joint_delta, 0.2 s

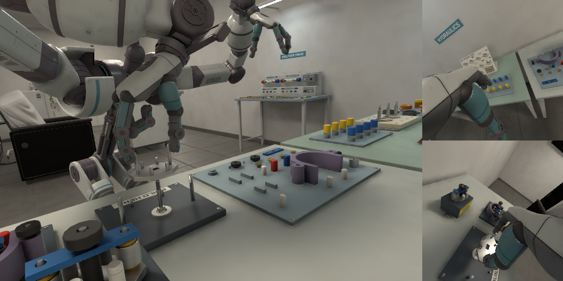R joints 162 55 -127 117 -84 113 -19, 608 -377 135, 0 0 -100, -33 -94 -1, 41, tips 21 17 153, 21 101 155, 8 56 79. L joints 123 79 -43 126 90 -101 44, 538 379 348, 0 0 -100, -100 0 0, 119, tips 22 14 152, 30 -130 154, 6 -130 154. Torso joints 337. Camera 941 -677 241, -55 80 -23, 83 55 -7

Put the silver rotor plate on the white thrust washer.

R473508523502486511506485t501514498i501485499m500500500 L500501500501500500501500 T501
